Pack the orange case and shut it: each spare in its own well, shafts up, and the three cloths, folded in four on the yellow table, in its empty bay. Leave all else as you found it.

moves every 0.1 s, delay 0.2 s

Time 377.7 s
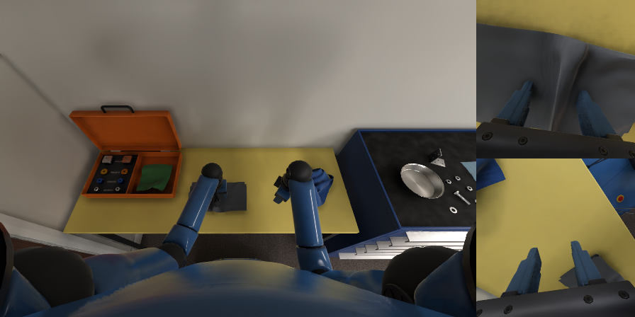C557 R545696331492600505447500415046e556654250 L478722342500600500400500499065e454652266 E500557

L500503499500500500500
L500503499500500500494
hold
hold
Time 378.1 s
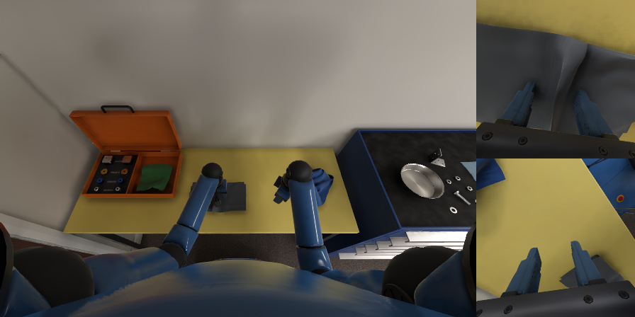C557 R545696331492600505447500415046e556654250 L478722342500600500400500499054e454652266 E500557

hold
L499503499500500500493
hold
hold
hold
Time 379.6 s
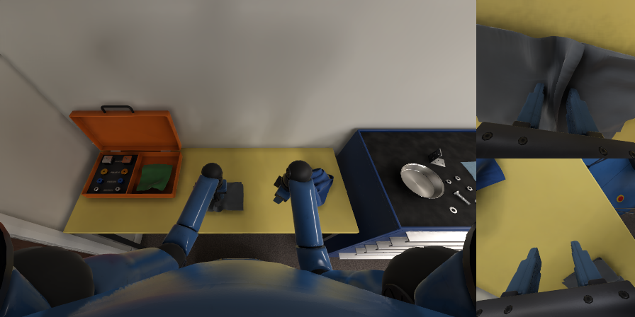C557 R545696331492600505447500415046e556654250 L478722341500600500400500499035e454652266 E500557

hold
hold
L500503499499500500494
hold
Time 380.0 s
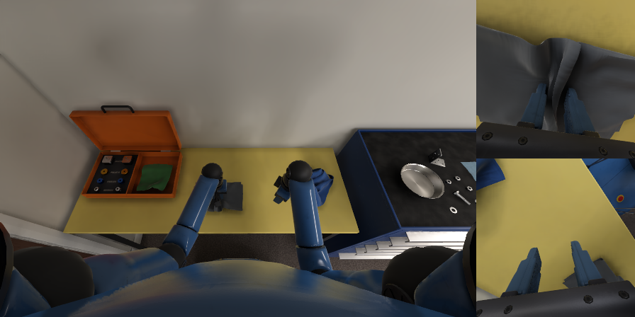C557 R545696331492600505447500415046e556654250 L478722341500600500400500499029e454652266 E500557

hold
hold
L499503500500500500493
hold
L500503499
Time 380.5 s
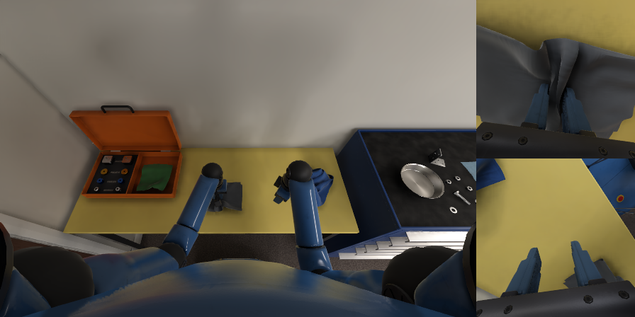C557 R545696331492600505447500415046e556654250 L478722341500600500400500499023e454652266 E500557

hold
L500503499500500500494
hold
hold
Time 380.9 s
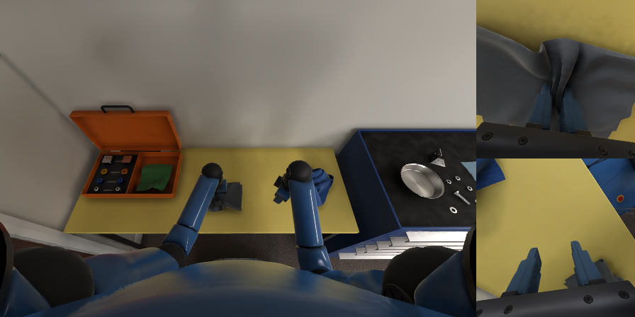C557 R545696331492600505447500415046e556654250 L478722342500600500400500499017e454652266 E500557

hold
L499503499499500500493
L499503499499500500493
hold
L499503499500500500500
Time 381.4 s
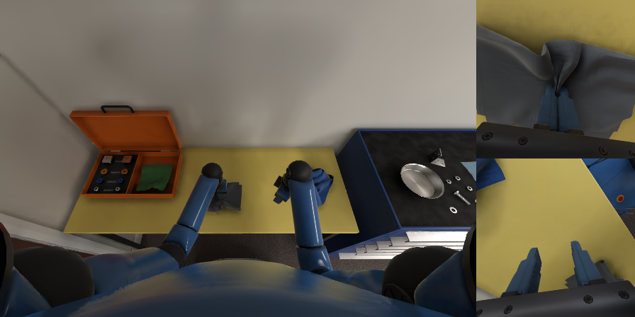C557 R545696331492600505447500415046e556654250 L478722342500600500400500499006e454652266 E500557

hold
L499503499500500500490
hold
hold
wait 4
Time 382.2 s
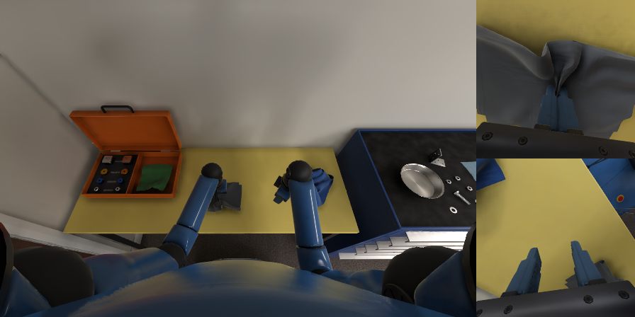C557 R545696331492600505447500415046e556654250 L478722341500600500400500499004e454652266 E500557

hold
hold
hold
hold
L499503499500500500510
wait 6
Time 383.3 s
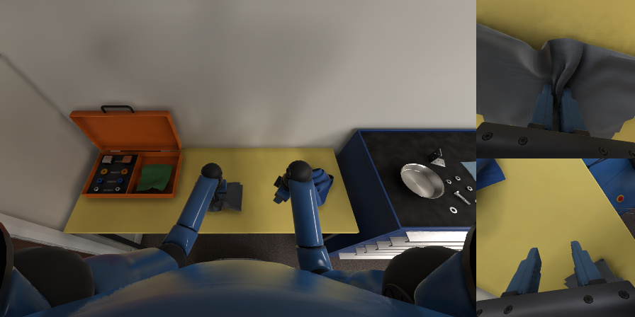C557 R545696331492600505447500415046e556654250 L478722341500600501400500499014e454652266 E500557

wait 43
L500503499499500500512
hold
hold
hold
hold
hold
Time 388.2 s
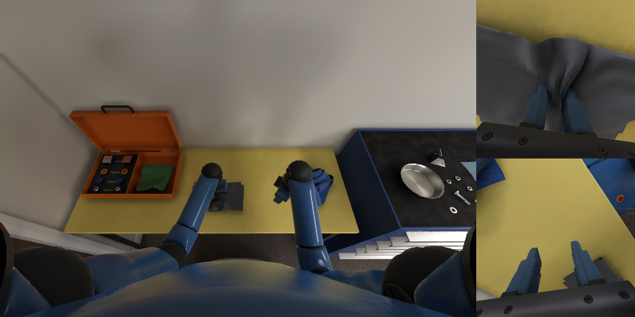C557 R545696331492600505447500415046e556654250 L478722341500600500400500499026e454652266 E500557

L499503500500500500512
hold
hold
L500503499
L500503499500500500512
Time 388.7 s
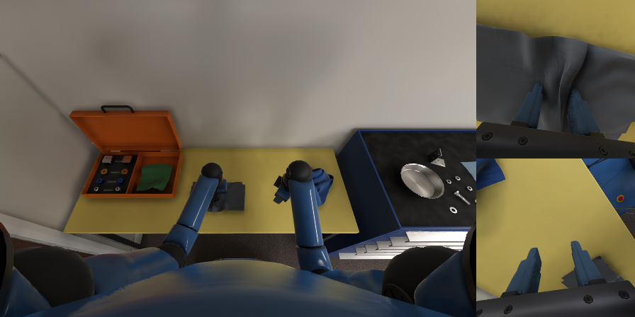C557 R545696331492600505447500415046e556654250 L478722342500600500400500499038e454652266 E500557

hold
hold
hold
L499503499499500500512
hold
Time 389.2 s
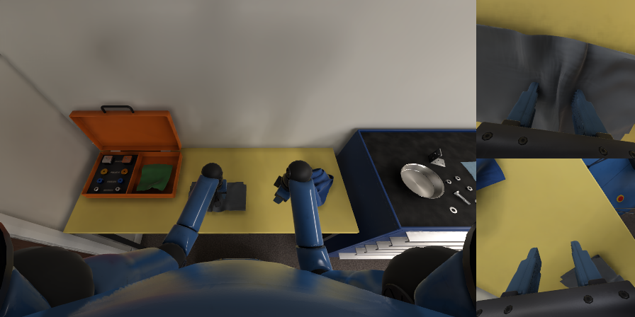C557 R545696331492600505447500415046e556654250 L478722342500600500400500499050e454652266 E500557

L499503499500500500500
hold
L500503499500500500513
hold
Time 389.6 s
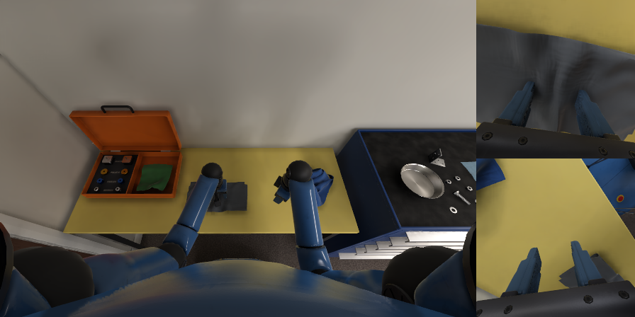C557 R545696331492600505447500415046e556654250 L478722341500600500400500499062e454652266 E500557

hold
hold
L499503499499500500512
hold
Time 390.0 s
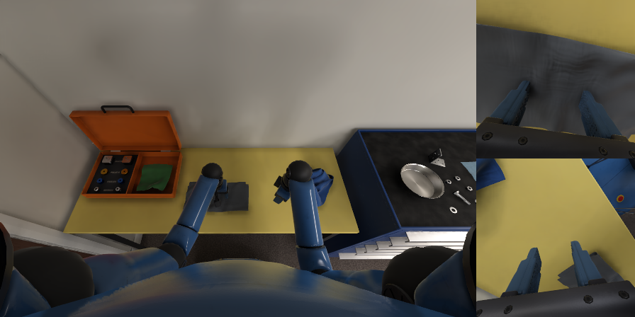C557 R545696331492600505447500415046e556654250 L478722342500600500400500499074e454652266 E500557

hold
hold
L500503499500500500507
hold
hold
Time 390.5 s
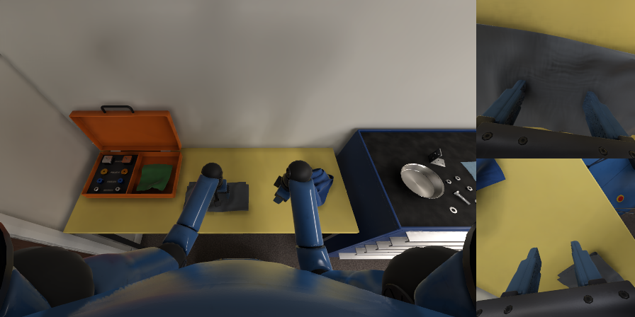C557 R545696331492600505447500415046e556654250 L478722341500600500400500499085e454652266 E500557

hold
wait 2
L499497499
L499491499500500500490
L500492500500500500460
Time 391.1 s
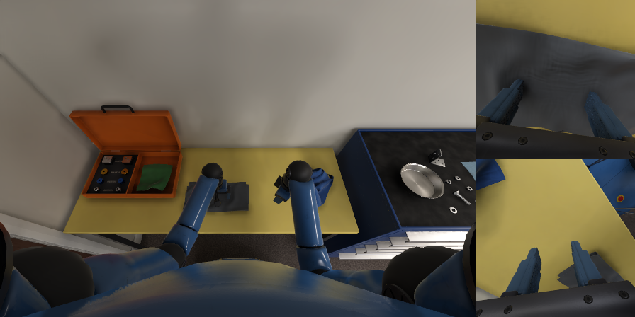C557 R545696331492600505447500415046e556654250 L478722341500600500400500499092e454652266 E500557

L500497500500500500460
L500500500500500500460
L500500500500500500464
hold
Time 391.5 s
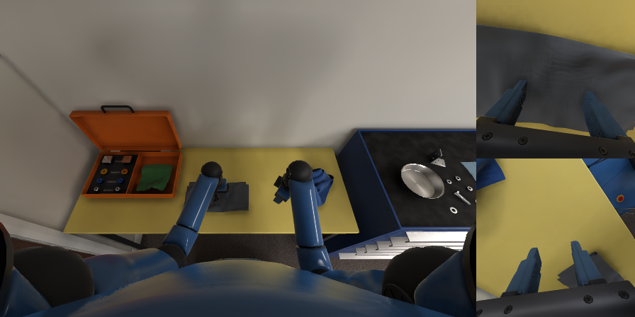C557 R545696331492600505447500415046e556654250 L478719341500600500400500499075e454652265 E500557

hold
hold
hold
hold
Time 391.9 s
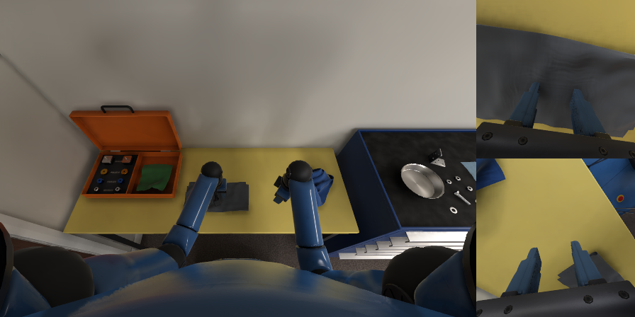C557 R545696331492600505447500415046e556654250 L478719341500600500400500499047e454652265 E500557

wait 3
L500503500
L500507500
L500507500
L500505500
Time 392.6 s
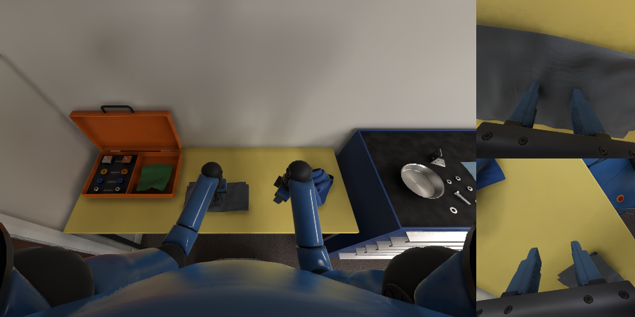C557 R545696331492600505447500415046e556654250 L478720341500600500400500499047e454652265 E500557

L500503500
hold
hold
hold
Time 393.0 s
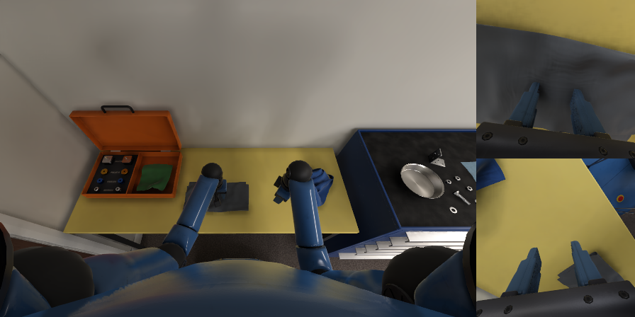C557 R545696331492600505447500415046e556654250 L478722342500600500400500499047e454652266 E500557

L500503500500500500492
hold
hold
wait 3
L500503499500500500494
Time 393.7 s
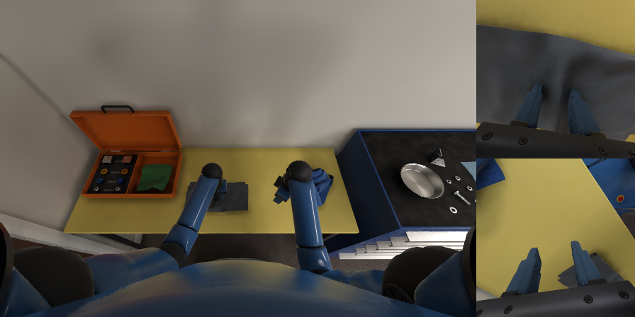C557 R545696331492600505447500415046e556654250 L478722342500600500400500499039e454652266 E500557

hold
hold
hold
L500503499499500500494
hold
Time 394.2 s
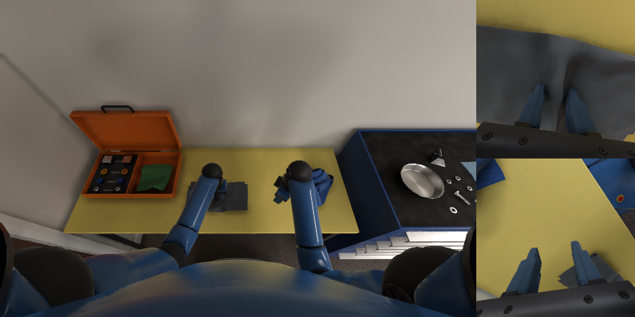C557 R545696331492600505447500415046e556654250 L478722342500600501400500499033e454652266 E500557

hold
hold
L499503499500500500494
hold
hold
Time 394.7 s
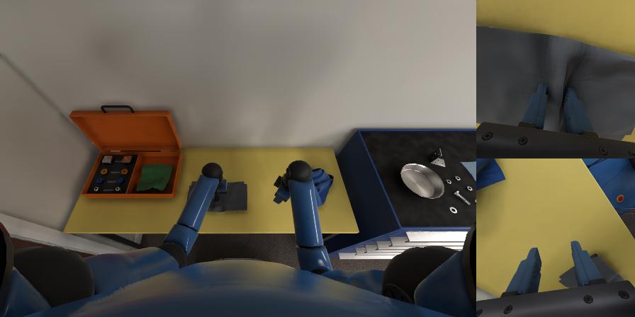C557 R545696331492600505447500415046e556654250 L478722342500600500400500499027e454652266 E500557

hold
L499503499500500500493
hold
hold
hold
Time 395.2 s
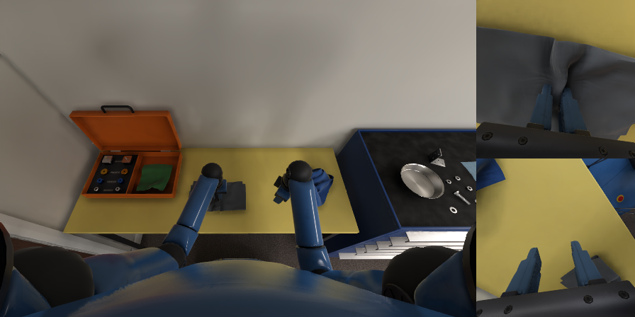C557 R545696331492600505447500415046e556654250 L478722342500600500400500499015e454652266 E500557

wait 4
L500497499
L500492499499500500540
L500493500500500500540
L500498500500500500540
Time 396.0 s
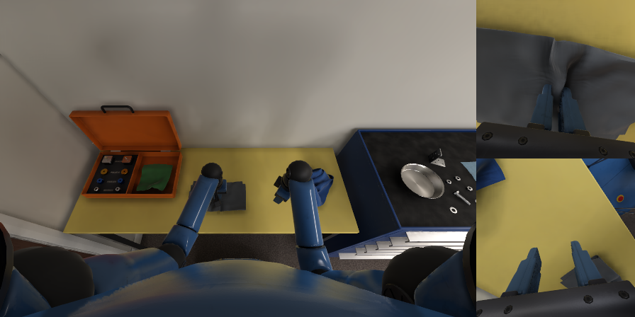C557 R545696331492600505447500415046e556654250 L478721341500600500400500499014e454652265 E500557

L500500499500500500540
L500499500500500500540
L500500500500500500540
hold
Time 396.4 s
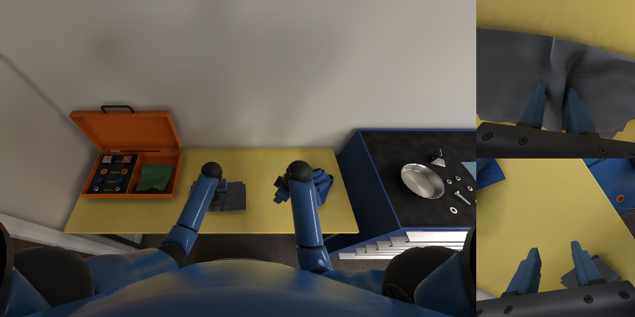C557 R545696331492600505447500415046e556654250 L478720341500600500400500499037e454652265 E500557

hold
hold
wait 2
L500503500
L500506500
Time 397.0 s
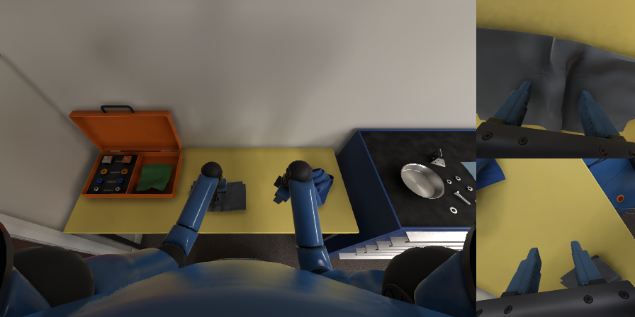C557 R545696331492600505447500415046e556654250 L478720341500600500400500499070e454652265 E500557

L500506500
L500505500
L500503500
hold
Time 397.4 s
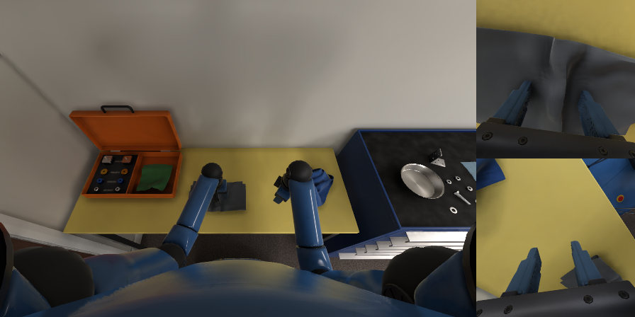C557 R545696331492600505447500415046e556654250 L478721341500600500400500499070e454652266 E500557

hold
hold
L500503500500500500493
hold
hold
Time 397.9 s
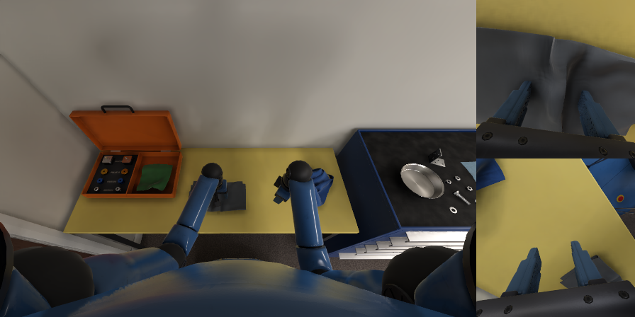C557 R545696331492600505447500415046e556654250 L478722341500600500400500499070e454652266 E500557

hold
hold
hold
L499503500500500500493
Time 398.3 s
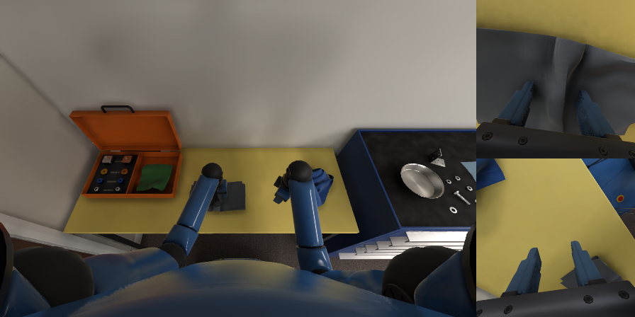C557 R545696331492600505447500415046e556654250 L478722342500600500400500499063e454652266 E500557

hold
L500503499
hold
L499503499499500500495
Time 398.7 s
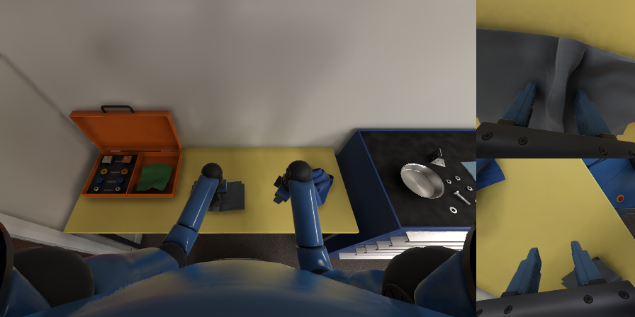C557 R545696331492600505447500415046e556654250 L478722342500600500400500499056e454652266 E500557

hold
hold
hold
L500503499500500500493
hold
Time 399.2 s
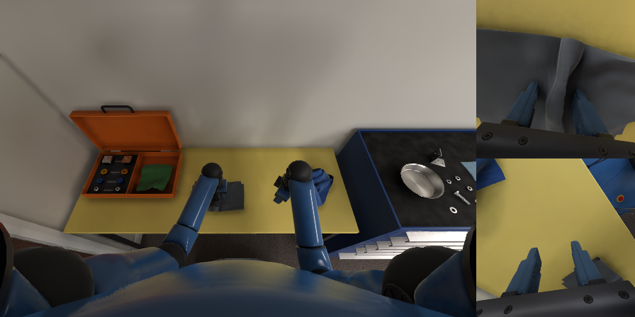C557 R545696331492600505447500415046e556654250 L478722341500600500400500499051e454652266 E500557

hold
hold
L500503499500500500495
hold
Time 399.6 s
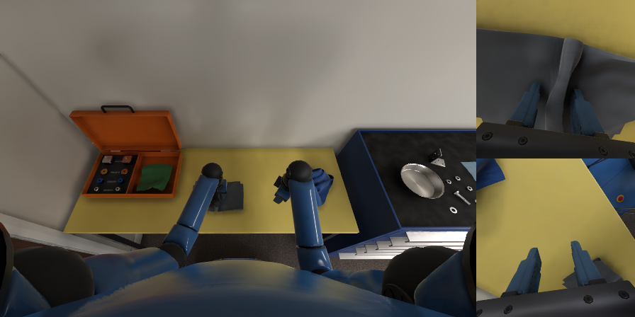C557 R545696331492600505447500415046e556654250 L478722342500600500400500499045e454652266 E500557

hold
hold
L499503499499500500493
hold
hold
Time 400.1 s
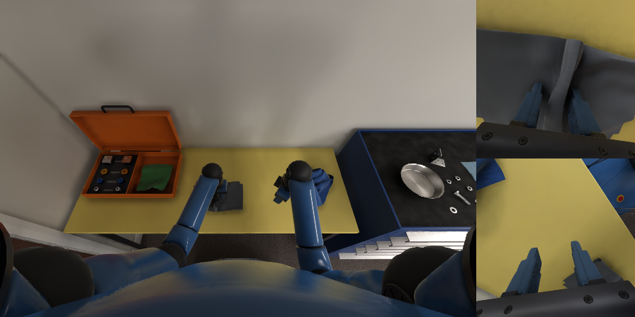C557 R545696331492600505447500415046e556654250 L478722342500600500400500499040e454652266 E500557

hold
L500503500500500500494
hold
hold
hold
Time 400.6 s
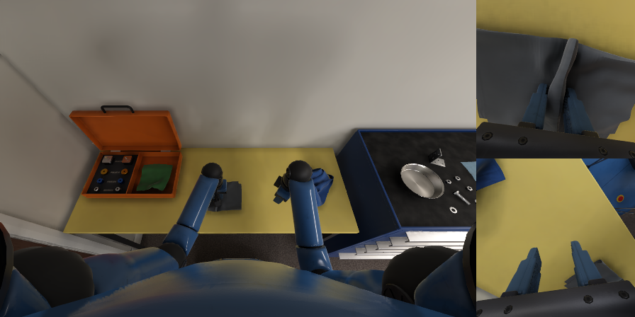C557 R545696331492600505447500415046e556654250 L478722342500600500400500499027e454652266 E500557

L499503499500500500494
hold
hold
L500503499
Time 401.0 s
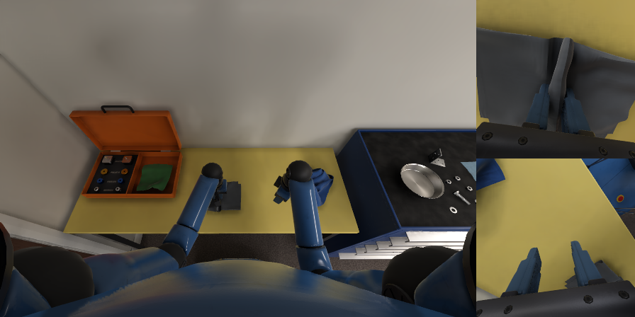C557 R545696331492600505447500415046e556654250 L478722342500600500400500499022e454652266 E500557

L500503499500500500494
hold
hold
hold
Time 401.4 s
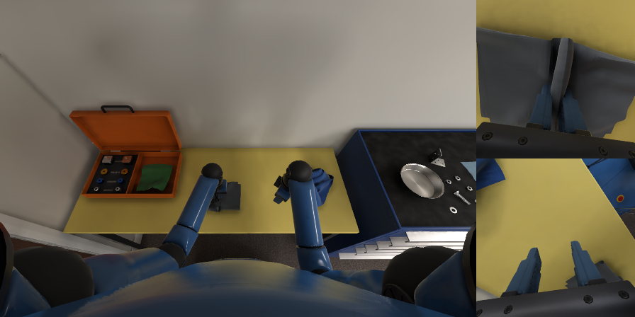C557 R545696331492600505447500415046e556654250 L478722342500600501400500499016e454652266 E500557

L499503499499500500492
L499503499499500500492
L500503499500500500495
hold
hold
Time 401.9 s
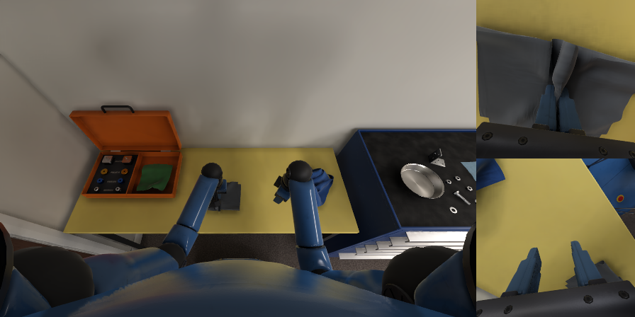C557 R545696331492600505447500415046e556654250 L478722342500600500400500499007e454652266 E500557

hold
hold
hold
hold
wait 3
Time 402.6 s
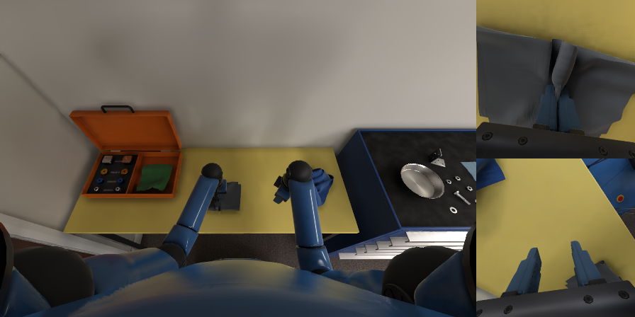C557 R546696331492600505447500415046e556654250 L478722341500600501400500499007e454652266 E500557

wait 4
L500495499
L500487499
L500479500
L500474500
L500473500
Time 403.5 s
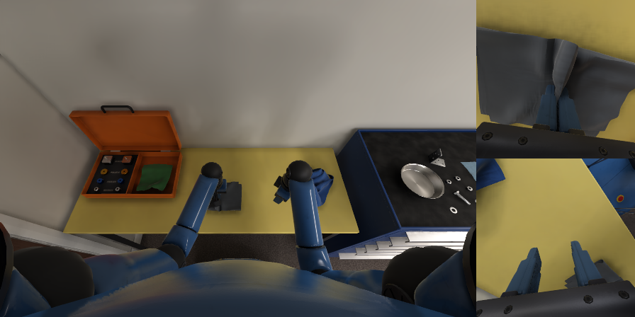C557 R545696331492600505447500415046e556654250 L478720341500600500400500499007e454652265 E500557

L500473500
L500473501500503500500
L500473502501507500500
L499474503502510500500
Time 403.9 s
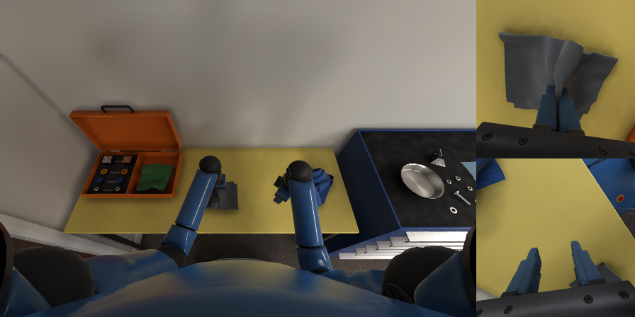C557 R545696331492600505447500415046e556654250 L478709341500600500400500499007e454652265 E500557

L499475504503511500500
L499479504503512500500
L498484504502512501500
L498489505502513502500
